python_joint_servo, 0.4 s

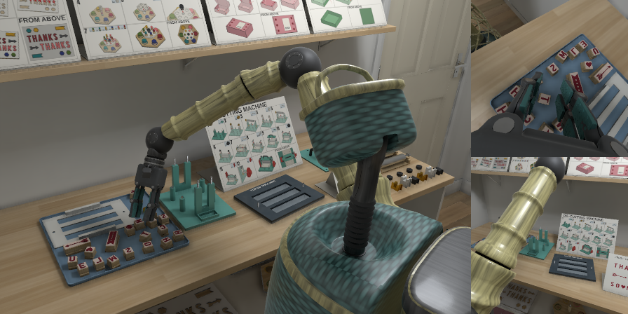R joints 132 21 31 96 -6 -51 85, 752 -46 115, -18 50 -85, 95 32 -1, 36. Torso joints 529. Camera -225 672 914, 58 -68 -45, -75 -66 3
arm.servo_j([2.309, 0.370, 0.533, 1.668, -0.098, -0.898, 1.486])
arm.gripper.move(0.036)
torso.move(0.529)

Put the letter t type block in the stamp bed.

arm.servo_j([2.302, 0.371, 0.530, 1.674, -0.098, -0.881, 1.480])
